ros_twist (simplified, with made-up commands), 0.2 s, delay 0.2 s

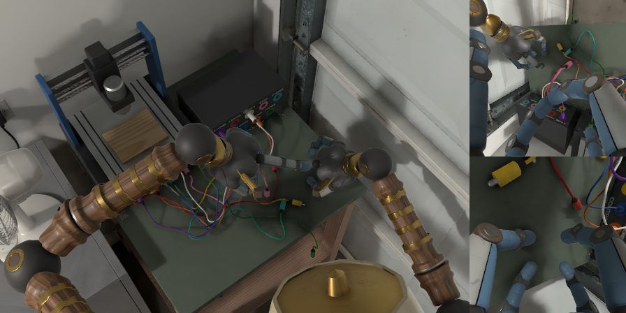R 785 -136 854, 46 41 -79, 89 -15 44, 60, tips 0 -39 177, 41 0 179, 0 41 179, -41 0 179. L 656 41 1120, 26 -45 -86, -91 17 -37, 0, tips 0 14 163, 123 0 175, 0 -2 163, -116 0 177. Base. Camera 4 114 2301, 50 -2 -87, -9 -100 -3

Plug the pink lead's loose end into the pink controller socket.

right_twist: {linear: {x: -0.031, y: -0.001, z: 0.117}, angular: {x: 0.00, y: 0.00, z: 0.00}}
right_gripper: {position: 0.063}
right_thumb: {thumb_x: 0.000, thumb_y: 0.030, thumb_z: -0.004}
right_index: {index_x: -0.019, index_y: 0.001, index_z: -0.005}
right_middle: {middle_x: -0.001, middle_y: -0.021, middle_z: -0.006}
right_ring: {ring_x: 0.022, ring_y: 0.001, ring_z: -0.006}
left_twist: {linear: {x: 0.000, y: 0.000, z: 0.000}, angular: {x: 0.00, y: 0.00, z: 0.00}}
left_gripper: {position: 0.000}
left_thumb: {thumb_x: 0.000, thumb_y: 0.000, thumb_z: 0.000}
left_index: {index_x: 0.000, index_y: 0.000, index_z: 0.000}
left_middle: {middle_x: 0.000, middle_y: 0.000, middle_z: 0.000}
left_ring: {ring_x: 0.000, ring_y: 0.000, ring_z: 0.000}
cmd_vel: {linear: {x: 0.000, y: 0.000}, angular: {z: 0.00}}
